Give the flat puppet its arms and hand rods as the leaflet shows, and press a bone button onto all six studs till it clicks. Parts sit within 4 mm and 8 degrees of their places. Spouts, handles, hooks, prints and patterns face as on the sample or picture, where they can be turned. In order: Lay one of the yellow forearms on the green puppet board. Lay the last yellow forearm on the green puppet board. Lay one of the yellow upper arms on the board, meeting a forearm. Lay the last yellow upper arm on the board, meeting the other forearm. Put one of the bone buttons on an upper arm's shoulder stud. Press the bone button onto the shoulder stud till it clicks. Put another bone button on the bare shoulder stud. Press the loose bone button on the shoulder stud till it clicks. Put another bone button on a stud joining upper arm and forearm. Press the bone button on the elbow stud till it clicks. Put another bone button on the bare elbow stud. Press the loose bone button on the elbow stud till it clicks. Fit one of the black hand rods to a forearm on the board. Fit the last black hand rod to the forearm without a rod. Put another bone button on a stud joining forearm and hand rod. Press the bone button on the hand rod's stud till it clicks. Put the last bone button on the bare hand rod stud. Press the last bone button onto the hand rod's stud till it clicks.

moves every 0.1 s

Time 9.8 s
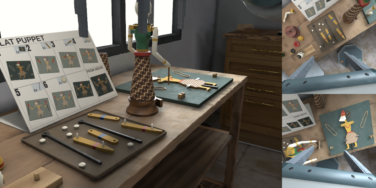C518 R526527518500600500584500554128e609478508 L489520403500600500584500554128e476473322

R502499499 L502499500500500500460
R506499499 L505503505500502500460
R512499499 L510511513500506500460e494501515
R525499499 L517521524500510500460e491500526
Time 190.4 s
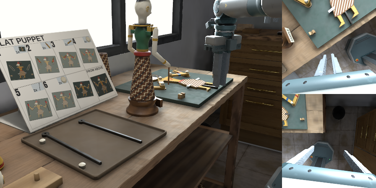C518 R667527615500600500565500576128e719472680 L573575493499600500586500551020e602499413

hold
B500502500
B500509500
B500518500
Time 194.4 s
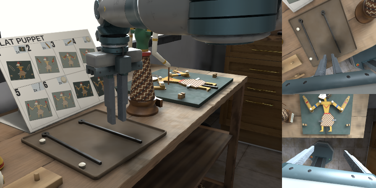C518 R602527536500600500565500576128e655472601 L485575414500600501578499562020e529503341

L438506500500488501500
L440509500499489501500
L445513500499489501500
L458516500499491501500
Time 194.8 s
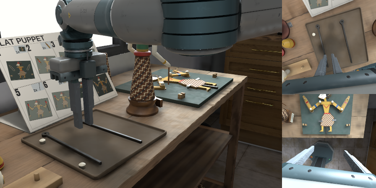C518 R602527536500600500565500576128e655472601 L464578414501600500569499572020e522508351

L472518499500493502500
L486516499500496502500
L495513499
L499508500
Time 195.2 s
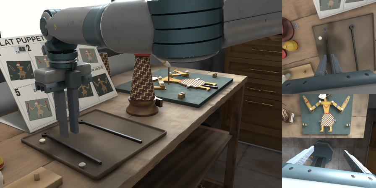C518 R602527536500600500565500576128e655472601 L457584414500600500565500576020e519511355

L500505500
hold
hold
hold
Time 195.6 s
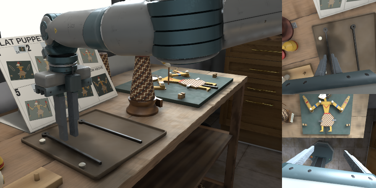C518 R602527536500600500565500576128e655472601 L457586414499600500565500576020e519511356

hold
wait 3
L502504501
L502510501
L502516501
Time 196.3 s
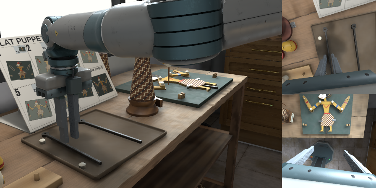C518 R602527536500600500565500576128e655472601 L457588414500600500565500576020e519512356

L502517500
L502515500
L501511500e498502504
Le498499503
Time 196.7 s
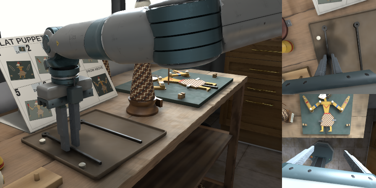C518 R602527536500600500565500576128e655472601 L457593414500600500565500576020e519513356

hold
L501500500
hold
L502499500
L502498500500500500480
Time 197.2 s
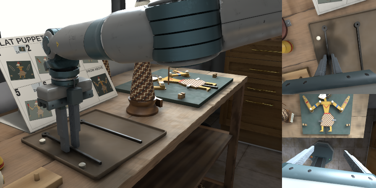C518 R602527536500600500565500576128e655472601 L457594414499600500565500576020e519512356

hold
hold
hold
L501498500
L501491500
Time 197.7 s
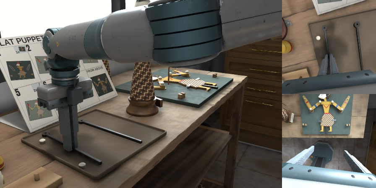C518 R602527536500600500565500576128e655472601 L457594414500600500565500576007e519512356

L502483500
L505469500500504500500
L511459500500509500500
L523456500500515500500
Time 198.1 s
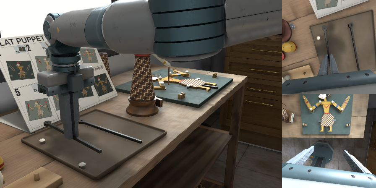C518 R602527536500600500565500576128e655472601 L458586414499600500568500574007e520510355

L535461499500519500500
L546472500500522500500
L553482499500523499500
L557491499499523499500
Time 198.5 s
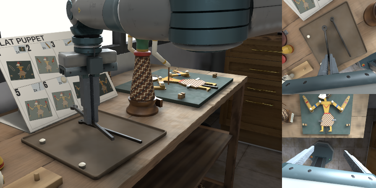C518 R602527536500600500565500576128e655472601 L471575414499600501583501556007e525506347

L558495499500523499500
L558498500500522499500
L559499500500522499500
L559500499500523499500
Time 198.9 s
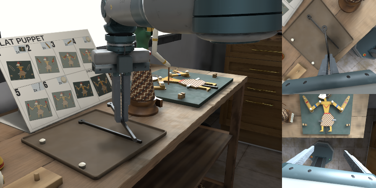C518 R602527536500600500565500576128e655472601 L493574414499600500596501529007e531502339

L559500499500523499500
L559499499500523499500
L558499500500522499500
L554499500500519499500
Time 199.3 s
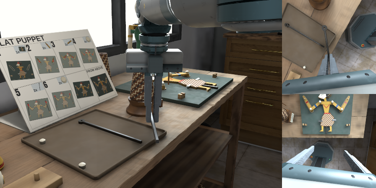C518 R602527536500600500565500576128e655472601 L512574414499600500600501503007e537499333

L548499500500514499500
L533499500500508499500
L518499499
hold
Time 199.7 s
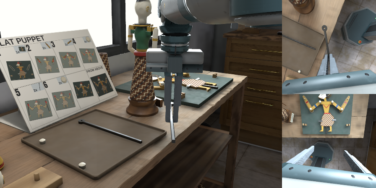C518 R602527536500600500565500576128e655472601 L522574414500600500600500493007e540497331

hold
hold
hold
B500495500
B501486500
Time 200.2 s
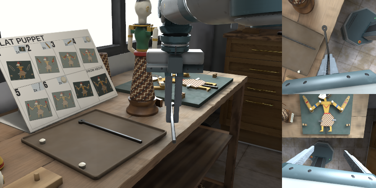C518 R602527536500600500565500576128e655472601 L522575414500600500600500493007e540497332

B501476501
B501466501
B501457501
B502450501
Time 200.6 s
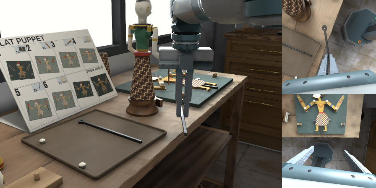C518 R611527547500600500565500576128e664472613 L531574425500600500600500493007e549497342

B502445501
B503440501
B503436502
B503433502
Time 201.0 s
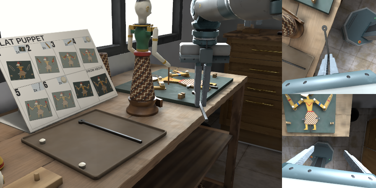C518 R627527567500600500565500576128e679472633 L548574445500600500600500494007e566497362

B502433501
B503434501
B503436501
B502439502
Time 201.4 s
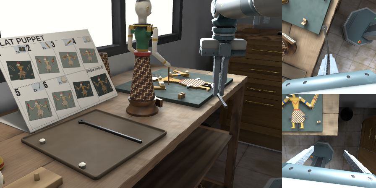C518 R645527590500600500565500576128e696472656 L566574467500600500600500494007e585497385

B502445501
B502451501
B502459501
B501467501
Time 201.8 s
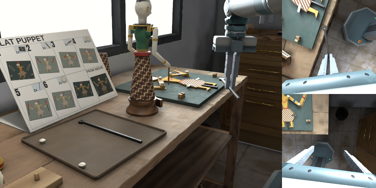C518 R657527606500600500564500577128e709472673 L579574483500600500600500495007e599497402

B501477500
B500486500
hold
hold
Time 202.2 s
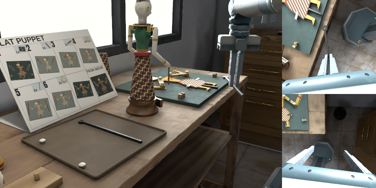C518 R663527613500600500564500577128e714472679 L585574490500600500600500495007e603497407

L500500499
hold
hold
hold
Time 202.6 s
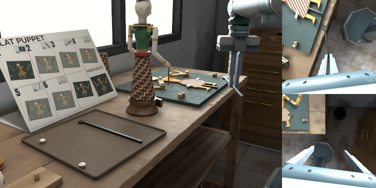C518 R662527612500600500564500577128e714472678 L584575489500600500600500495007e603497407

hold
hold
L500499513500496500500
L500499527500492500500
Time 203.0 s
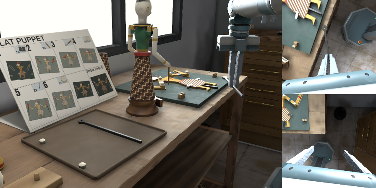C518 R662527612500600500564500577128e714472678 L584574490500600500600500496007e602497407

L498499545500487500500
L497499556500484500500
L497499563500482500500
L497499565500481500500
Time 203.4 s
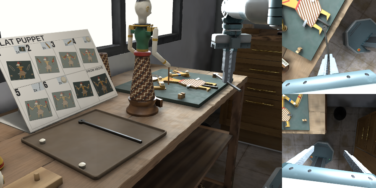C518 R662527612500600500564500577128e714472678 L583575507501600500599500513007e588507422

L498499567501481501500
L498499567501481501500
L498499567501481501500e468519571
L498499567500480500500e473518572
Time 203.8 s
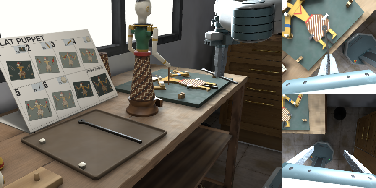C518 R662527612500600500564500577128e714472678 L581575529500600500594500535007e575516445

L497500566500480500500e478516572
L497500567500480500500e482514571
L497501566501481501500
L497500567501481501500
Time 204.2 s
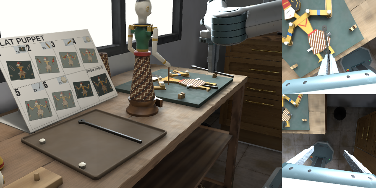C518 R662527612500600500564500577128e714472678 L580575552500600500583500555007e568520469

L498500566501481501500
L497501566501481501500
L497502566501481501500
L497503566500481500500
